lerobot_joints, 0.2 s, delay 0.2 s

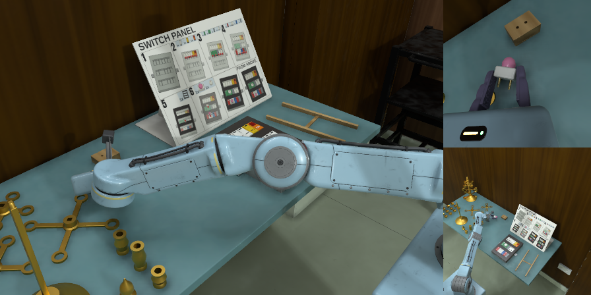R joints -30 83 32 28 -118 73 -107, 798 366 852, 80 -33 -51, -38 -92 0, 36. Torso joints 484. Camera 52 750 1475, 57 -60 -57, -73 -69 0
{"j1.pos": -29.6, "j2.pos": 83.0, "j3.pos": 32.3, "j4.pos": 28.2, "j5.pos": -117.7, "j6.pos": 73.2, "j7.pos": -106.5, "grip.pos": 50, "t1.pos": 483.8}

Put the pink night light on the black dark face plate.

{"j1.pos": -24.2, "j2.pos": 72.4, "j3.pos": 32.0, "j4.pos": 51.9, "j5.pos": -123.3, "j6.pos": 82.8, "j7.pos": -93.9, "grip.pos": 31, "t1.pos": 485.2}
